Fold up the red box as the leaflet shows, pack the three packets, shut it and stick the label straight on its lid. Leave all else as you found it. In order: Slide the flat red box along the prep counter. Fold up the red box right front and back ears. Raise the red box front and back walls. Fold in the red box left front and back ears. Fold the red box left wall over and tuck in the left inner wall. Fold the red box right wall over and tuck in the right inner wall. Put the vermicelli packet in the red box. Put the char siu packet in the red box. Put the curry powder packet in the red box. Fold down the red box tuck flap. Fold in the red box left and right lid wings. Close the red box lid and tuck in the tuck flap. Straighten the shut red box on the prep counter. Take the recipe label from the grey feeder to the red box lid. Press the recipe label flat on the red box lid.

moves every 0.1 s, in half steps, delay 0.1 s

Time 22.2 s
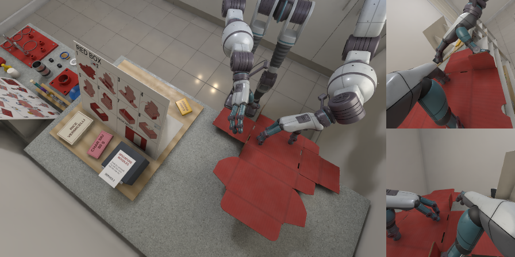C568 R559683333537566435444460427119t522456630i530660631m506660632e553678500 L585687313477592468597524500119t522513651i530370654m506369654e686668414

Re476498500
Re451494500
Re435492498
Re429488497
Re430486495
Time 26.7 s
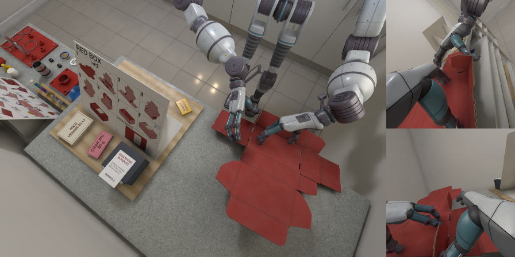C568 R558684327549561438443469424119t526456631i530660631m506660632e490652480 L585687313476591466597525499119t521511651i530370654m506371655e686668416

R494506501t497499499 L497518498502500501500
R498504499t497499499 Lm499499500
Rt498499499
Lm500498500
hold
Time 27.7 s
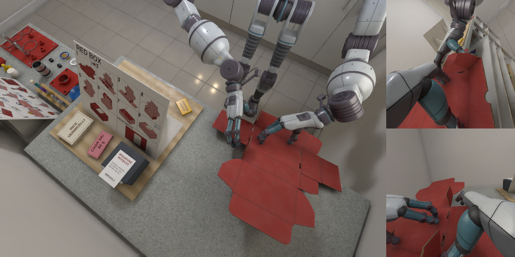C568 R555687322550571450451476416119t522456630i530660631m506660632e481640468 L585687313472588461596529497119t522510651i530370654m506371655e687669419

R497516473519488501500 L497518498495500504500t504499500
R506508477511482505500 Lm499497500
R512506479507478507500 Lm500496500
R514504483504476508500 L495516494506500499500
R512498494498482499500 L493514493513500492500
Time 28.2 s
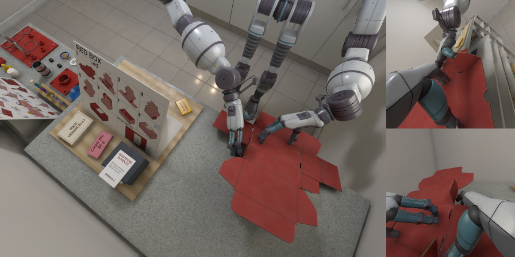C568 R557689318553577466466483408119t522456630i529660631m506660632e475626454 L585687313471587459595530496119t522510651i530370654m506370655e688670420

R508494503492488487500i501500500 L491514491522500486500
R509496504491488479500 L490514490528498481500
R510494502488486475500i505499501 L488514489531498477500m500496500
R513494502487484469500 L488516489533500474500t501499501e463480435
R514498505487484466500 L491516489531500473500t497503501m500495501
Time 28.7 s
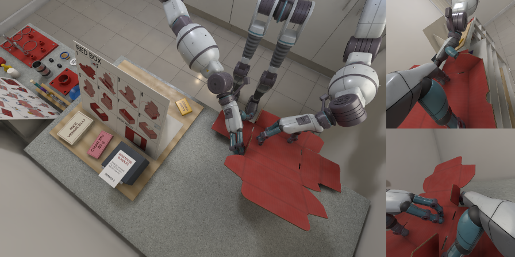C568 R559688319571563467471483406119t522456630i524661629m506660632e474627456 L584686312481596478598520501118t526510651i530370654m506371654e683666408

R513502506487486469500 L491518491531498473500t496504501m500494501
R514506508490490473500i509498502 L493520493530498472500
R515506506489494478500 L495520494524500476500m500493501
R515506506489496485500i510498502 L496520495519500479500m500493501
R514504505i511497502 Lt498501500m500492501
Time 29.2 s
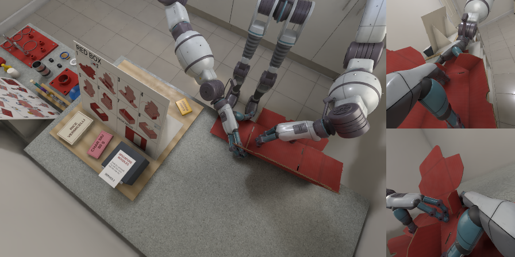C568 R561689321585542468472485405119t522456630i526661629m506660632e478633459 L584686311493600497600507504119t522513652i530370654m506371654e677661397

R510500500493498500500i511497503
Rt499499500i509496503
Rt499500500
Rt498500500i505496503 Lt499501500
Ri504496503 Lt499501500m500498501
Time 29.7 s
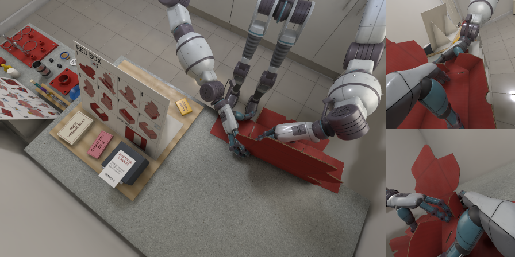C568 R561689321586540467471484406119t523455630i533660630m506660632e479635460 L584686311495600498600505504119t521514652i530370654m505365654e677661396

R513502502492500501500t497500500i503496503 Lm501500501
R518504503486504502500i502496503 Lm501501501
R522508501486512502500t497500500 Lm500503501
R525508496488518499500i502497503
R526508494491520496500i501497503 Lt499500500m501504501
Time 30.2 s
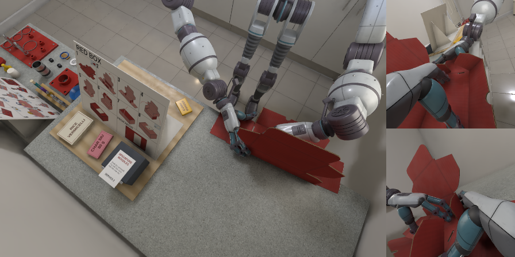C568 R563689321582540460465480408119t521455630i532660630m506660632e485644466 L583686312495600498600505504119t521515651i530370654m505365654e677661396

R525506493492518494500t498501500 Lm501505501
R521502495496514492500 Lm501506501
R518498498500512490500i501496503 Lm501506502
R516490499507508490500t500501500 Lt500498501m501507502
R516486499511506491500t502501500i500496502 Lm501507502
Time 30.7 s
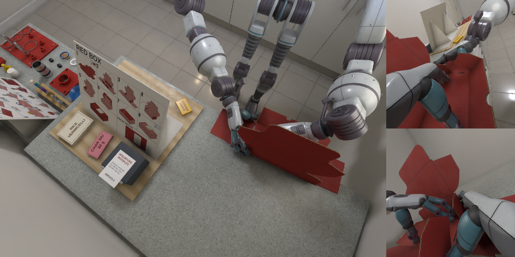C568 R566689320579538452454485412119t517455629i531660631m506660632e496655473 L583686312497600499600504504119t520517650i530370654m506368654e676661395

R506482495512504489500t504501500 Lt501495502
R496482492511502488500t506501501 Lt502494502m500506502
R488484489510500490500t507500501 Lt502492503
R485488487509500491500t508501501 Lt503492503m499506502
R491492489t508501501i500499501 Lt503491503
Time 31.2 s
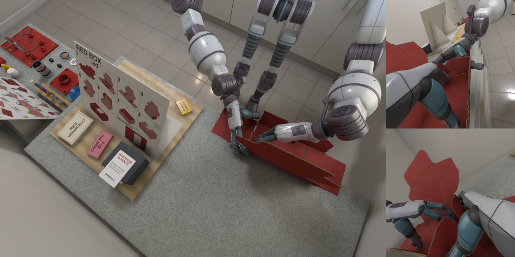C568 R565685319582534455453497412119t519455629i531658631m506660632e491650470 L584686311496600499600504504119t520517650i530370654m507369654e676660395

Rt507501501i500500501
R502500497t506501501 Lt503491503m498506501
Ri500500501 Lt503490503
Rt505502501i500499500
Rt501505503i500499501m500497503 Lt504489503
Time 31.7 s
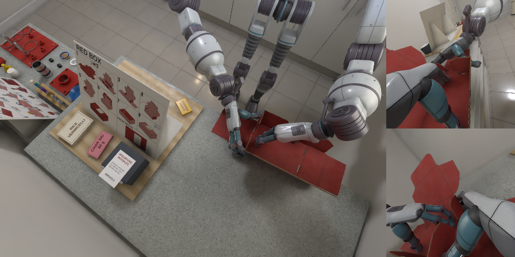C568 R564685318583534455453498412119t522455629i530660631m506660632e489648469 L584686311497600499600503503119t520516651i530370654m506369654e676660395

Rt500508507m500494507 Lm499507502
Rt500510510i500499501m500491509 Lt504489503
Rt501512511m500489509
Rm500489509 Lt504490503
Rt502501501m500489508 Lm499508502
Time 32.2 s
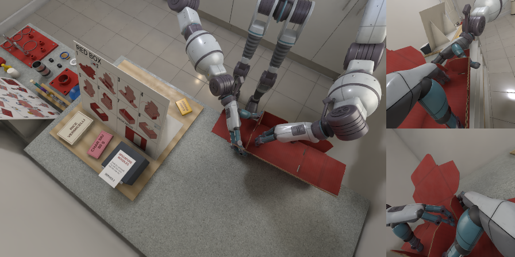C568 R564684319583534456454499411119t520459635i529660631m506647644e488647469 L584686312497600499600503503119t521514651i530370654m506369654e676660395

Rt502506502i501496502m500497501 Lt504490503
Rt501508503i501495503m500501497
Rt501509505
Ri500497502
Rm501499500 Lt504490503
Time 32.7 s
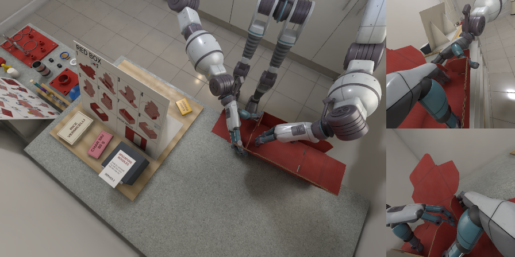C568 R564684319583534456453498412119t520461635i530657632m505647643e489648469 L584686312497600499600503503119t521514652i530370654m506369654e676660395

hold
Lt504489503m499508502
hold
Lm499509502
Lm499509501
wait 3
Lm499509502
Lt504489503m499510502
hold
hold
R505496493 Lt504490502
R506488495
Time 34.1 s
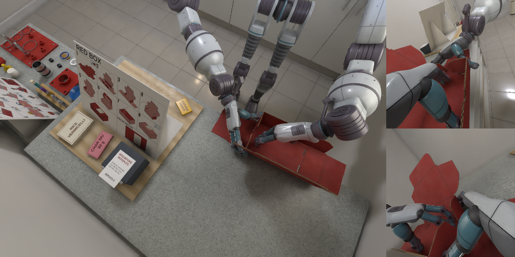C568 R564684319583534456453499412119t520462636i529657632m506647643e488648469 L584686312497600499600503503119t521513652i530370654m506369654e676660394

R507482493i501499501m500499501 Lt504491502
R507478493 Lt504492502
R507474493t507505504m500498501 Lt503494501
R506476495t509504503 Lt503495501m500509502
Lt503495501
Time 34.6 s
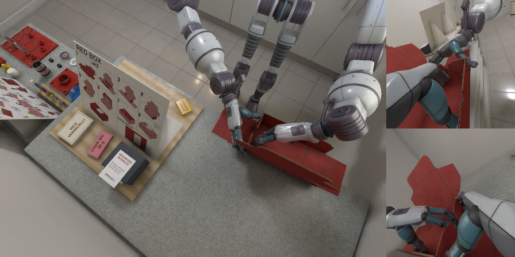C568 R564680318583534456453498412119t516464637i529657633m504648643e488647469 L583686311497600499600503503119t522513651i530370654m505371654e676660394

Lm500508502
R505492493 Lt502496501
Re506504499 Lm500507502
Lt502495501
Rt508503502i501500500m501497501 Lm500506502
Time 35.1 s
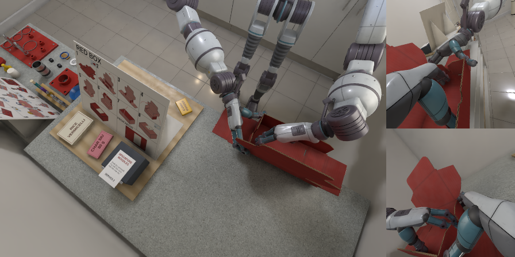C568 R564679318583534456453498412119t517464637i528656633m504647643e487646469 L584686311497600499600503503119t522513651i530370654m505371655e676660395

hold
hold
L500522503m501505501
Lt501495501
hold
hold
Lm500504501
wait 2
R505496496500502500500
R504498498500500500500 Lm501503502
R504500498500498500500
